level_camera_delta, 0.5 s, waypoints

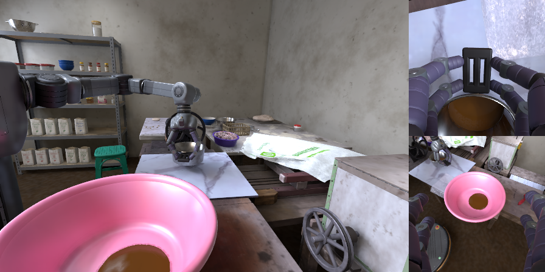R -425 -79 177, 64 58 51, 64 -4 -76, 151, tips 22 -87 176, 22 87 176, -22 87 176, -22 -87 176. L -76 303 816, 3 98 -19, -100 4 4, 41, tips 22 30 175, 22 -30 175, -22 -30 176, -22 30 176. Camera 1136, 1 26 97, 100 -3 0

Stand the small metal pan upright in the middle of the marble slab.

R499500500t500500500i500500500m500500500r500500500 L499533506501500500485t500469487i501546479m501548475r501453476
